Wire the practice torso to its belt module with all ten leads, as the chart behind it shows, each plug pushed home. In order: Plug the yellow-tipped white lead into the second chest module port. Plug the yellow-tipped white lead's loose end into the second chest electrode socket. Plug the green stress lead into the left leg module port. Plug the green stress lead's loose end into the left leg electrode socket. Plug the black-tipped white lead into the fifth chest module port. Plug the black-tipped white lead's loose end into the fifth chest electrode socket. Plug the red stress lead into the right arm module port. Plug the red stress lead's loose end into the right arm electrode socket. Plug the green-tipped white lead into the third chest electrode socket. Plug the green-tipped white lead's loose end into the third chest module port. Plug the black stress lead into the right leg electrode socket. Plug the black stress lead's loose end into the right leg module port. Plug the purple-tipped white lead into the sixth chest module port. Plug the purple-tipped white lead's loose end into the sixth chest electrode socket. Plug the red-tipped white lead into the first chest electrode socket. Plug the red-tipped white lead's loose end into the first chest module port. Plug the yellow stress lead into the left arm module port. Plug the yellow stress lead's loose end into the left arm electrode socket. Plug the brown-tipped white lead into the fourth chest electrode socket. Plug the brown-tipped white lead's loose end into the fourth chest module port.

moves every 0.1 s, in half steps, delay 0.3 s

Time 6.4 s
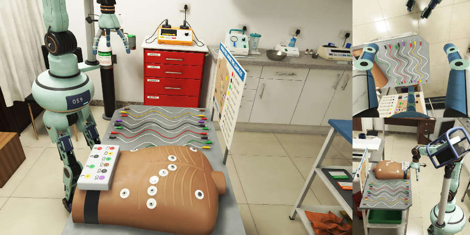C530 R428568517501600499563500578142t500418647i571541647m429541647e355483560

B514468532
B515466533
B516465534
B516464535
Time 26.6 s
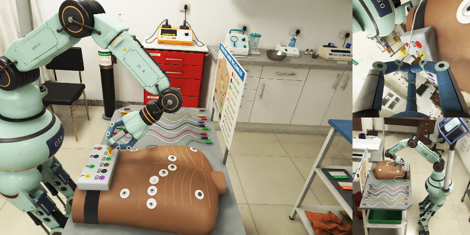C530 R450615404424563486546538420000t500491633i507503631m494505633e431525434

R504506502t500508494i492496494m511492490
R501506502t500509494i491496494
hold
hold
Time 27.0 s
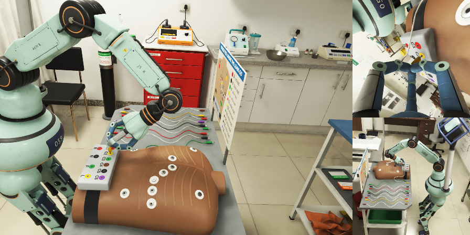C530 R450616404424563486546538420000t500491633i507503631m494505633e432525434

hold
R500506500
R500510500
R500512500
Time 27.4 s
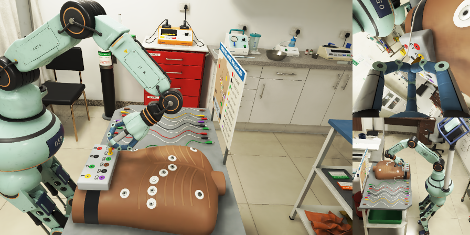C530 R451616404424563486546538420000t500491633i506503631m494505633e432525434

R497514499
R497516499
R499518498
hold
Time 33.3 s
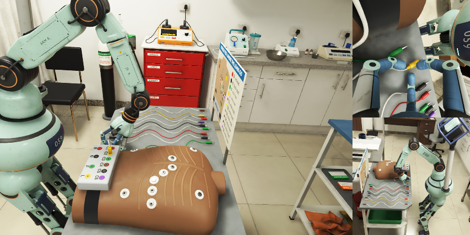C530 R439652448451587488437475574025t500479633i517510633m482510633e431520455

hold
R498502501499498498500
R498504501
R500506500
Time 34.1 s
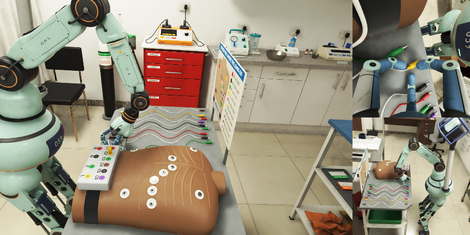C530 R439653448452587487436476573024t500480632i517510633m483511632e431520456

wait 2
R500502500t500504500i497498500m503498500
R498504501t500505500i496497500m504497500
Ri496497500
R498504501t500504500i495497499m504498500
R500506500t500504500i495497500m504498500
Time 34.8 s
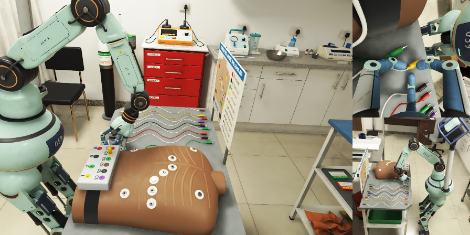C530 R439653448452587487436476573021t500482632i516510633m484510632e431520456

R500506500t500504500m504498500
Rt500498500i498499500m504497500
Ri500499500m504497500
Rm504497500
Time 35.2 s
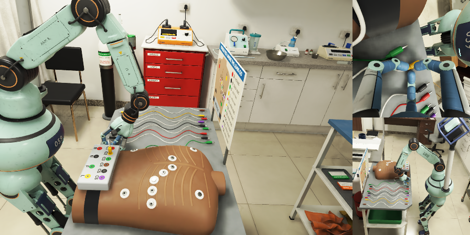C530 R439653448452587487436476573012t500486633i513508633m488507632e431520456

Rm502499500
R500506500t500502499i497499498m502499498
Rt500504499i494497497m504498497
R500504500
R500496500m504497497
R500488500t500502499i497499500
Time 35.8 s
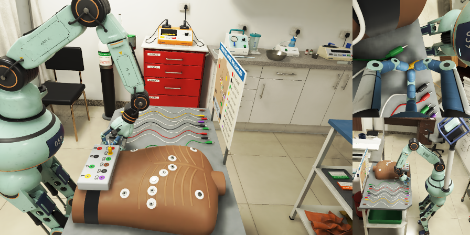C530 R439653448452587487436476573010t500485632i513507632m492505633e431520456

R500480500t500503498i497499499m504497497
R500476500i497498499m504497497
R500476500t500503499i498499499
R500478500
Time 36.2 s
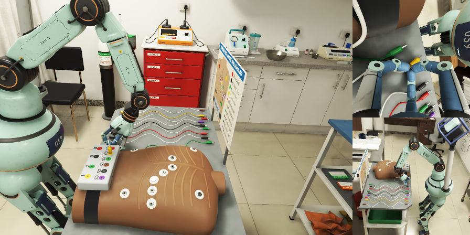C530 R439652448452587487436476573003t500488631i509505630m494504631e430520456

R500482500
R500486500i498499499
hold
hold
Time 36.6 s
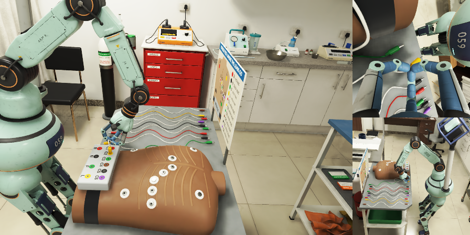C530 R439647448452587487436476573002t500489631i508504630m494504631e427516456

hold
Rm504497498
hold
hold
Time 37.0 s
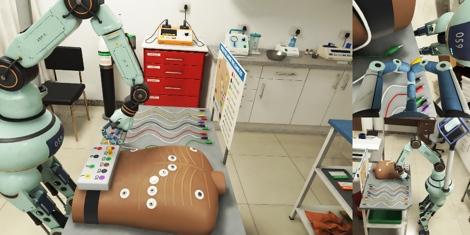C530 R439645448452587487436476573002t500489631i508504630m494504631e426515456

Rt500503499m504497497
R502488499
R503468498
R507450493497504495500
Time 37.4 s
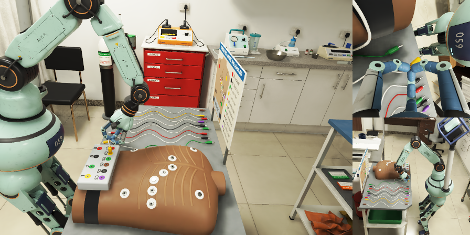C530 R439645448452587487436476573001t500489632i508504630m495504632e426515456

R515436486494510487500
R526424474494516478500
R535420465491522470500
R545422458488526465500t500503498i497499498m505496496
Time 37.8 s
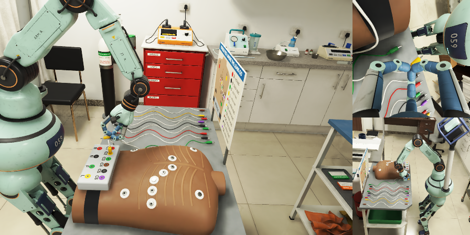C530 R440637447455588487437479575001t500489632i508504630m495504632e423511455

R550428455486528462500t500504498i495498498m506496496
R552438451485528460500t500505497i494497497m507495495
R552448451486528459500t500506496i493497496m508495493
R552454451485528457500t500507495i492496494m510494492
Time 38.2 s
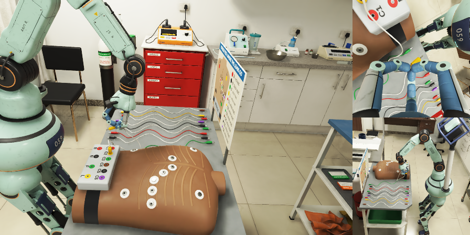C530 R449620439474596487449498586001t500489632i508504630m495504632e407498452

R552460451485528460500t500508495i491496494m511493491
R554464450486528459500
R556470449485528457500
R557474448484528458500
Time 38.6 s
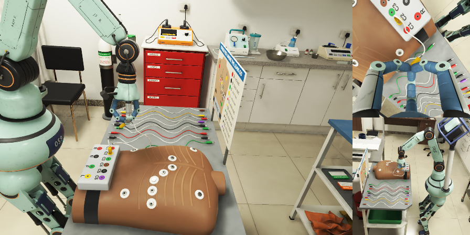C530 R461609428501598479472520594001t500490632i507504631m495504632e396492451

R561476446485530457500
R564478444485530457500
R568482439484528458500
R573488436485526460500
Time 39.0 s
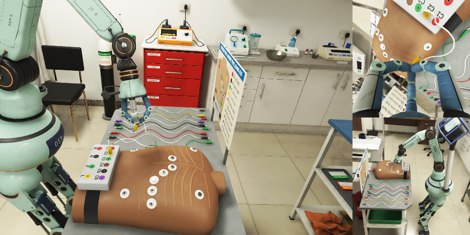C530 R474602416525591466501534594000t500490632i507503631m495504633e392490450

R578494433486526462500
R573504436489522467500
R566516443490514476500
R550528455493508485500
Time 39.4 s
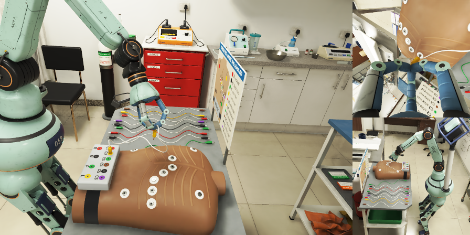C530 R490598402541577451532538587000t500490632i507503631m495504632e398493448

R535538469
R519542481
R507536493i492496495m510494493
R502524499t500506496i493497496m509494494
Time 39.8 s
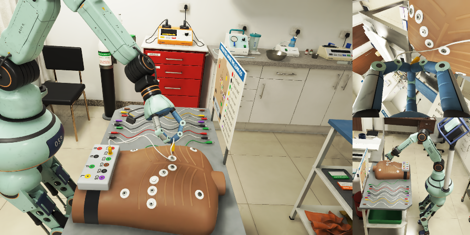C530 R503602391546568443546537581000t500490632i507503631m495504632e410501444

R500512500i494497496m508495494
hold
hold
hold
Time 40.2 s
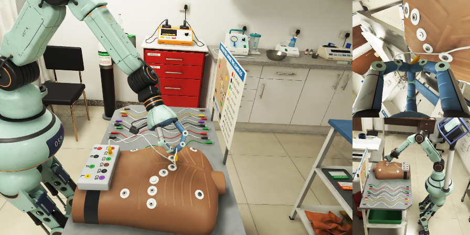C530 R505608389547567443546537581000t500490633i507503631m495503633e415505442

hold
R496492498507500507500
R492484495513500513500
R487486494511500510500i493497495m509494493
R481496495
R485508498
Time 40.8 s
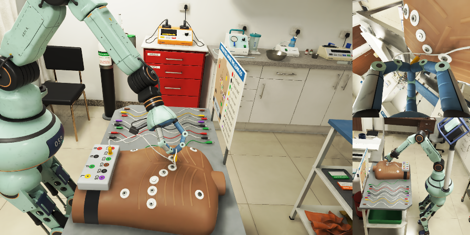C530 R504608389545569444545536581000t500490633i507503631m495503633e415505441

R490518499
R497522499
R500522500
R506514501
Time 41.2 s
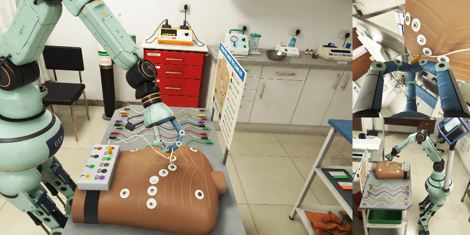C530 R501607388542574447544534583000t500490633i507503631m495503633e412503441

R511506503
R514502503
R514502503
R515502505
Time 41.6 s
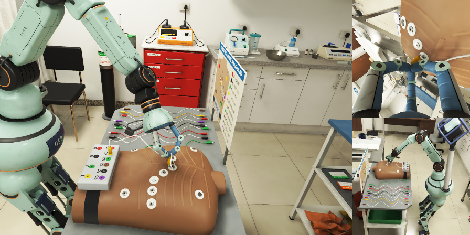C530 R501611388542574447544534583000t500490633i507503631m495503633e415505440

R517500504
R515500502
R515500502
R521500503
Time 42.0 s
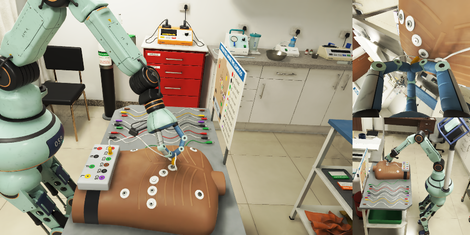C530 R504612389542574447544534583000t500490633i507503631m495503633e416506440

R520502506
R502500503
R481496500
R473496498
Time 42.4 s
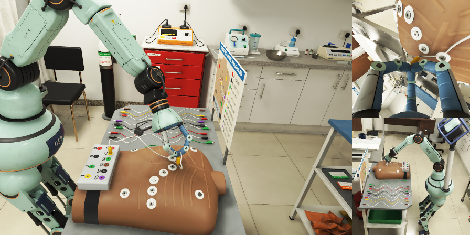C530 R508612389542574447544534583000t500490633i507503631m495503633e419508440

R473498498
R485500498
R494500499
hold
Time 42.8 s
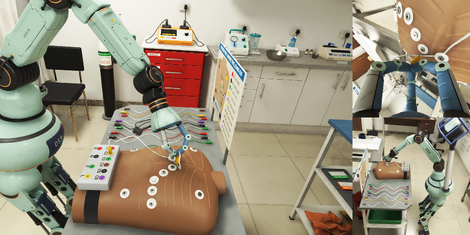C530 R506611390542574447544534583000t500490633i507503631m495503633e417507441

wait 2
R498500501
R494502501502500499500
R494502501
R497502499
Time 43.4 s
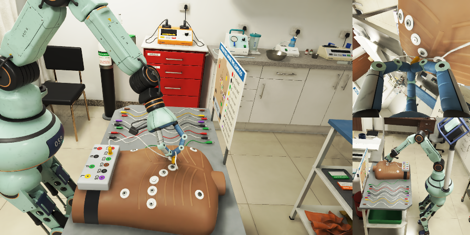C530 R504611389542574447544534583000t500490633i507503631m495503633e416506441

R503504498
R506504499
R504504500
R504504500
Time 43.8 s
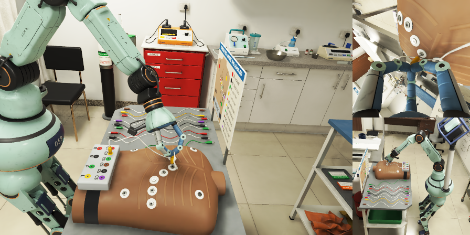C530 R503612390543574448544533583000t500490633i507503631m495503633e415505440

hold
R504502500
hold
R502504499
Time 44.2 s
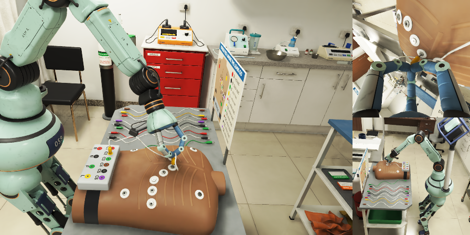C530 R504612389542574448544533583000t500490633i507503631m495503633e417506440

R499506498
R497506499
R497506502t500508495i492496494m510494492
R497506502t500508494i491496493m511493490
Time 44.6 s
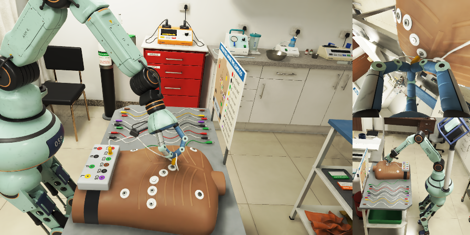C530 R504613389543574448544534583000t500490633i507503631m495503633e417507440

Rt500509494i490496493m512493490
hold
hold
R500502500
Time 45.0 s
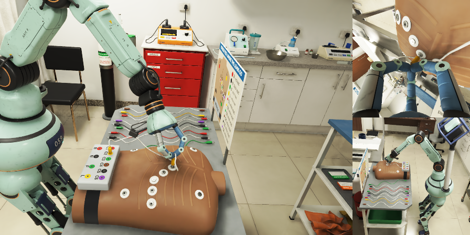C530 R503613390543574448544533583000t500490633i507503631m495503633e417507440

Ri490495493
R500504500
R500508500
R502510499
R502512499
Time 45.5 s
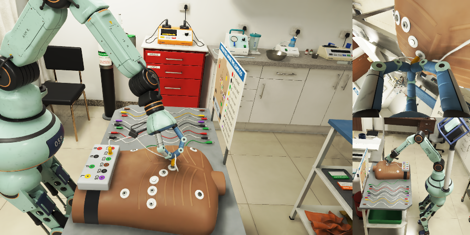C530 R503614389543574448544533583000t500490633i507503631m495504633e417507440

R501514497
R501516497
R502518499
R502520499
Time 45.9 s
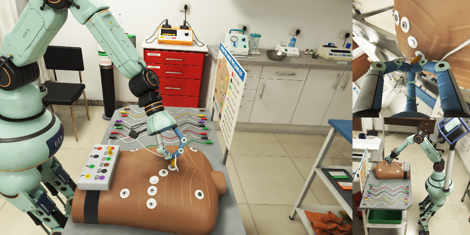C530 R503614389543574448544534583000t500490633i507503631m495503633e417507440

hold
hold
hold
hold
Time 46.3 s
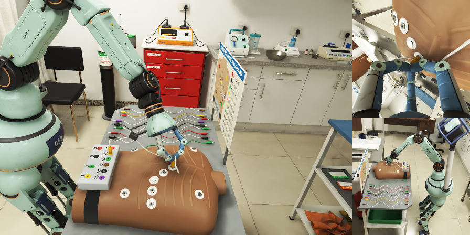C530 R503616389543574448544534583000t500490633i507503631m494503633e418508440

hold
R501514497
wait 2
R502508499t500507495i492497494m510494492
R502502499t500501497i500501498m501499496
Rt500493500i508506501m491505499
R500498500t500490501i511507502m488507500
R499480506t500490501m487507501
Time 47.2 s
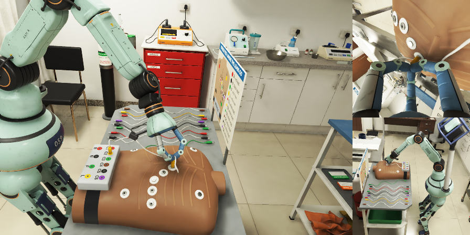C530 R503616389543574448544534583000t500489633i507503631m494503633e418508440

R500464514502504499500t500495500m493504501
R505454530510512496500
R512454546518522496500
R526464564526532493500
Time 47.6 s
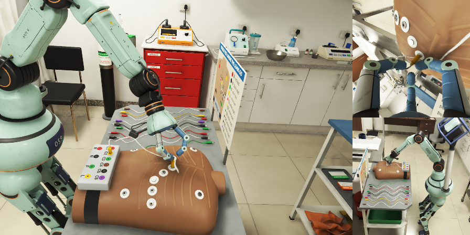C530 R503613390542574448544533583023t500480633i517509633m483510632e417507440

R535482575532538492500
R537498576537540491500
R535506572539542490500
R534510566537542491500m501500500
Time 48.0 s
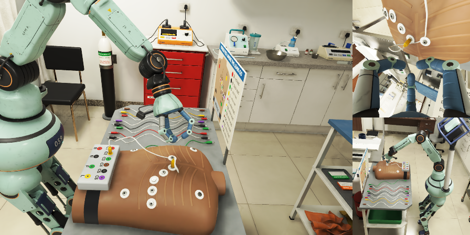C530 R507604402537580452561518577026t500479632i518510633m482510632e414504445

R533514562537542491500
R531516558538542489500
R529518555536542490500
R528520553536542490500
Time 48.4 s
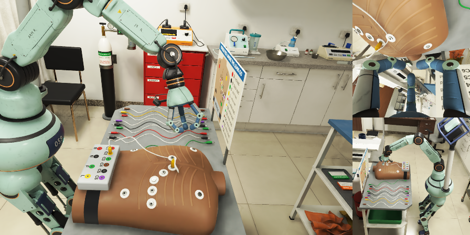C530 R515606418529589466583494555025t500479632i518510633m482510632e420508448

R530524552538540489500
R530526552538540489500
R528530553536542490500
R528532553536542490500
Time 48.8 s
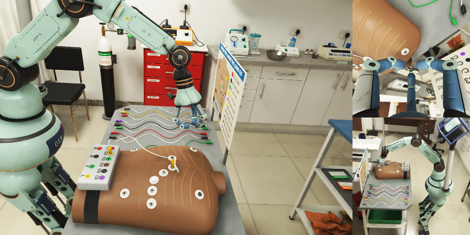C530 R521610430528594482595476522025t500479632i518510633m483510632e425513449

R528536553538542489500
R530542552538540489500
R530550552536542490500
R530558552536540490500
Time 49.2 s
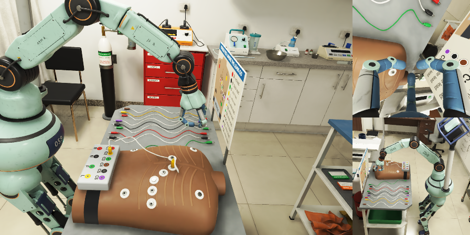C530 R528617443532595499593468483025t500479632i518510633m483510632e429519450

R531566554533538489500
R527566544525530491500
R525566536519522493500
R519558526
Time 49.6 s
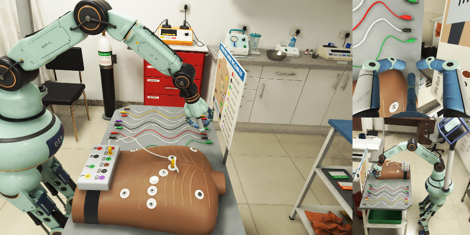C530 R535628455541590513580471447025t500479632i518510633m483510632e434525451

R514552519503502498500
R509540511
R508530505
R503516501
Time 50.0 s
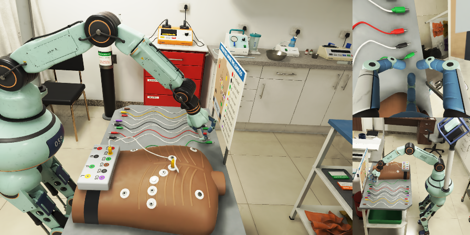C530 R540641463546587517571476434025t500479632i518510633m483510632e440535453

R500506500
hold
hold
hold
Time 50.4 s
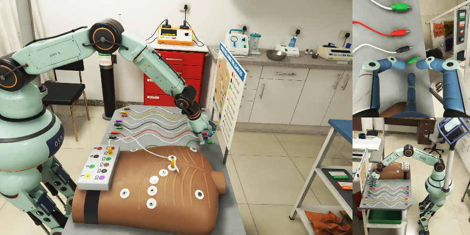C530 R541647464546587517571476434025t500479632i518510633m483510632e442540454

R504504500500510500500
R507510500499518498500
R508512502499522498500
R506512501499522498500
R506516501500516500500
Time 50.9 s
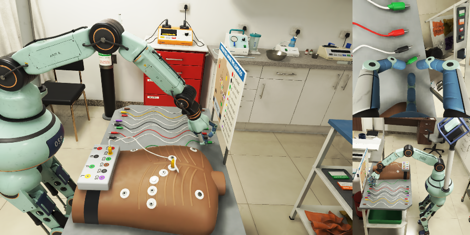C530 R542647464547587515567475430025t500479632i518510633m483510632e443541454

R503518501500510500500
R502516499500506500500
R502512499
Rt500501500
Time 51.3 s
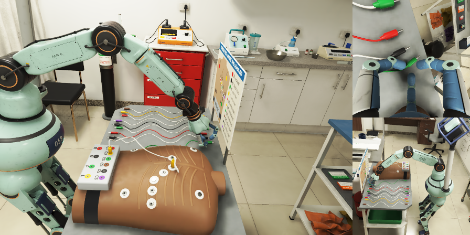C530 R543650464549587508557475422025t500479632i518510633m483510632e443543457

hold
hold
hold
hold
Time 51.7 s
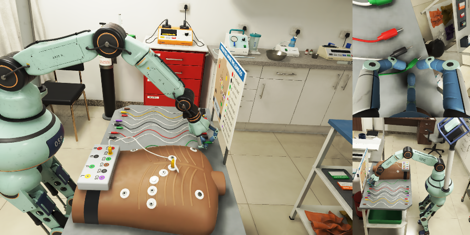C530 R544652464549587508556475421025t500480632i518510633m483510632e444545457

R500502500t500500501
R498504501
R498506501t500499501
R500500500
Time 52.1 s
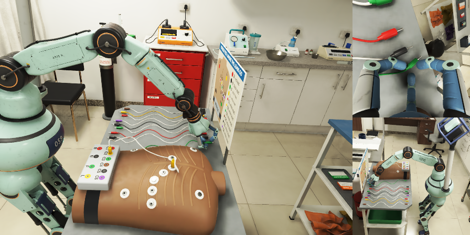C530 R544652464549587508556475421024t500480632i518510633m483510632e444545457

Rm499499501
hold
hold
hold
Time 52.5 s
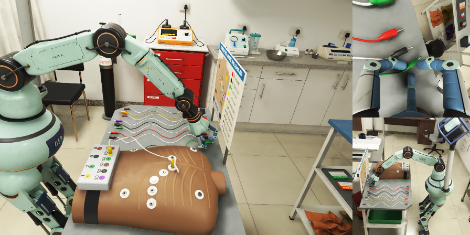C530 R544652464549587508556475421024t500480633i518510633m483511632e444544457

hold
R501504502t500505500i495498500m505497500
hold
R501506502t500505500i495497500
R500506500t500504500i495497499m504497500
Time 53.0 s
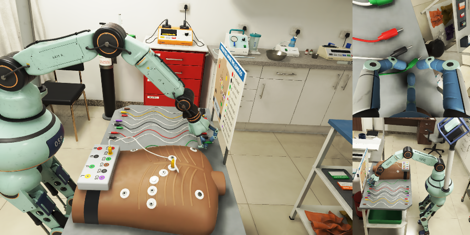C530 R544652464549587508556475421024t500480633i518510633m482510633e444544457

R500506500t500504500i495497499m504497500
R500508500t500499500m504497500
Rm505498500
Ri495497500m505498500
